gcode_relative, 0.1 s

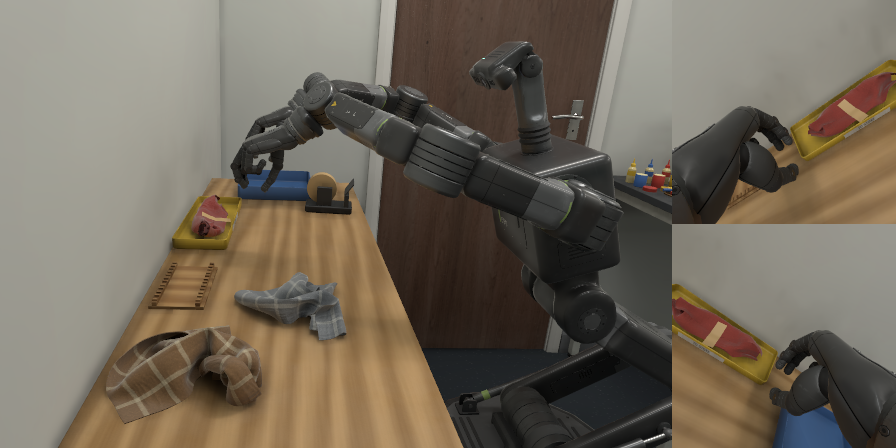R 699 -283 947, 20 7 -98, 98 3 20, 26, tips 15 26 125, 23 67 125, 6 68 125, -10 40 66, -22 39 60. L 703 11 946, 19 -8 -98, -98 6 -20, 26, tips 15 -26 124, 23 -67 125, 6 -67 125, -10 -40 66, -21 -39 60. Base. Camera 639 1111 1231, -9 -94 -32, -100 8 6

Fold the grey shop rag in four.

T1 G91 G1 X-6.6 Y-1.3 Z4.3 A-0.2 B0.2 C-0.2 S25.8
T2 G91 G1 X-6.3 Y0.8 Z3.9 A0.3 B0.3 C0.2 S26.0
